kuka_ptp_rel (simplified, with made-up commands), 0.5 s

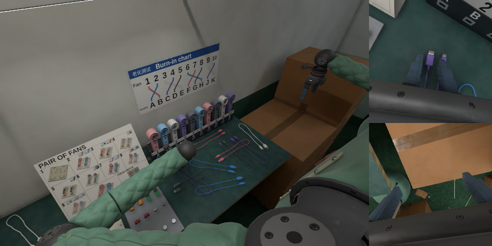R joints -34 63 42 118 72 -104 9, 462 -700 245, 0 0 -100, 0 -100 0, 110. L joints 57 43 -89 120 -150 87 -82, 646 128 52, 45 13 -88, 28 -96 0, 26. Torso joints 795. Base. Camera 122 372 842, 64 -40 -66, -57 -82 -5

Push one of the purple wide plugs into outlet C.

L: PTP_REL {A1 -1.43, A2 -0.45, A3 -0.70, A4 -1.87, A5 -1.85, A6 -1.84, A7 0.79}
